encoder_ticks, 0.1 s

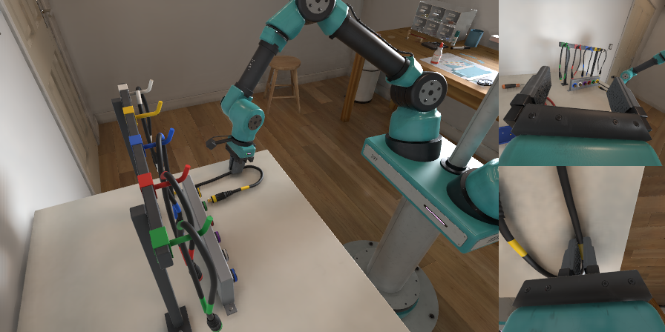R joints 9 46 96 145 -26 7, 658 -238 17, 23 5 -97, 20 -98 0, 9. L joints 56 3 135 96 93 24, 347 405 339, 85 -46 28, -47 -88 0, 94. Camera 864 480 665, -25 -72 -65, -94 33 1
2153,2571,3139,3701,1750,2125,9,2686,2081,3585,3136,3105,2323,94

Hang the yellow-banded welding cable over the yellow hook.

2150,2566,3140,3703,1748,2121,0,2686,2081,3585,3136,3105,2323,94
